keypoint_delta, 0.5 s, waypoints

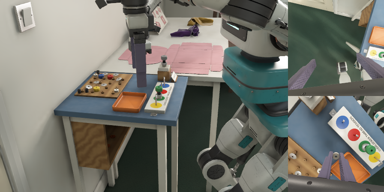R -33 482 1148, -1 100 0, 40 0 -92, 20. L -27 303 754, 0 100 0, -12 0 99, 128. Base. Camera 561, -2 45 89, 100 4 0

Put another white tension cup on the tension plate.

R581495477495499489508499510 L500500500500500500500500500 B500500500
